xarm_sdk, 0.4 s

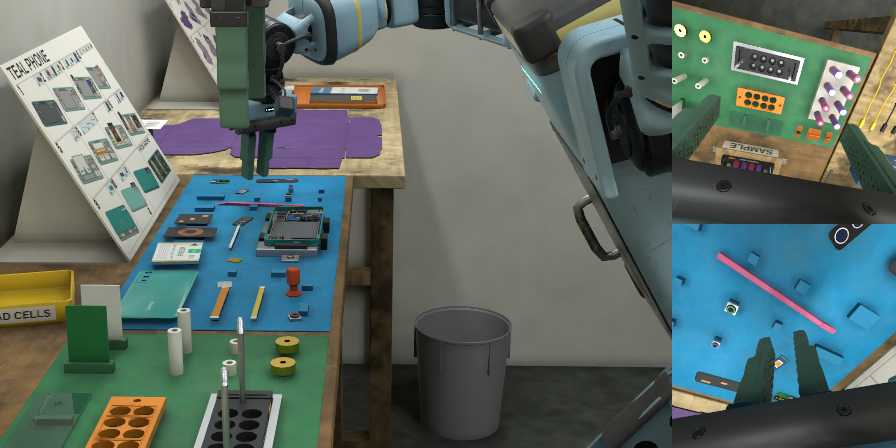R 540 -402 54, 11 -12 -99, 73 68 0, 19. L 451 421 323, 0 0 -100, 0 100 0, 110. Base. Camera 346 1258 477, 4 -95 -29, -100 -4 0
right.set_servo_cartesian([539.6, -401.8, 54.4, -179.9, 9.4, 133.2])
right.set_gripper_position(147)
left.set_servo_cartesian([450.5, 421.1, 322.5, -180.0, 0.1, -180.0])
left.set_gripper_position(850)
base.move(0.0, 0.0, 0.0)

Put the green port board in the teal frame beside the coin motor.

right.set_servo_cartesian([591.1, -477.3, 53.4, -179.7, 14.8, 106.4])
left.set_servo_cartesian([450.8, 421.1, 321.8, -180.0, 0.0, -179.9])
base.move(-0.1, -0.2, 0.0)
